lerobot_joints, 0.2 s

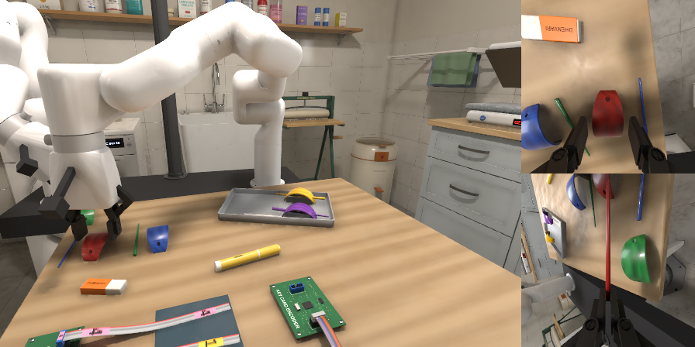R joints 25 -37 -22 171 45 47 -26, 302 -176 86, 2 71 -71, 0 -71 -71, 6. L joints 8 45 50 90 -37 63 56, 485 -101 47, 0 0 -100, -19 -98 0, 54. Camera 1013 92 309, -93 21 -32, 22 98 0
{"right_j1.pos": 25.4, "right_j2.pos": -37.2, "right_j3.pos": -22.1, "right_j4.pos": 171.0, "right_j5.pos": 45.4, "right_j6.pos": 46.8, "right_j7.pos": -25.9, "right_grip.pos": 6, "left_j1.pos": 7.8, "left_j2.pos": 44.6, "left_j3.pos": 50.1, "left_j4.pos": 89.9, "left_j5.pos": -36.9, "left_j6.pos": 63.2, "left_j7.pos": 55.8, "left_grip.pos": 61}

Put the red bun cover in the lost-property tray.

{"right_j1.pos": 25.4, "right_j2.pos": -37.1, "right_j3.pos": -22.1, "right_j4.pos": 171.0, "right_j5.pos": 45.4, "right_j6.pos": 46.8, "right_j7.pos": -25.9, "right_grip.pos": 0, "left_j1.pos": 7.8, "left_j2.pos": 44.8, "left_j3.pos": 50.1, "left_j4.pos": 90.1, "left_j5.pos": -37.2, "left_j6.pos": 62.8, "left_j7.pos": 56.0, "left_grip.pos": 61}
